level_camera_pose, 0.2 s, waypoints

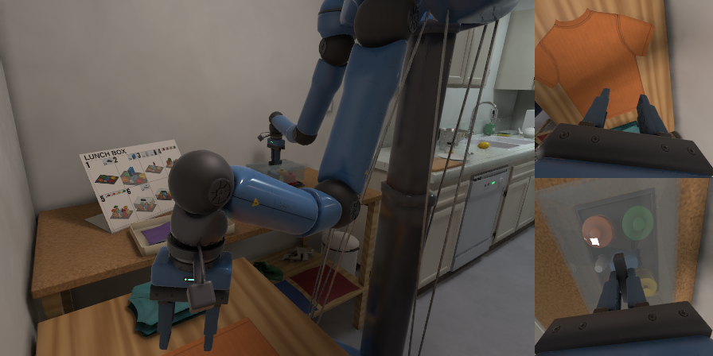R 52 386 1561, 0 100 0, -55 1 83, 15. L -102 332 339, -12 99 -1, -99 -12 -10, 47. Base. Camera 516, 1 29 96, 100 -2 0
R513596640500600500445501583015 L475583335488599499401488490047 B500500500

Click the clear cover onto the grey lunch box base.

R513597640500600500444501583000
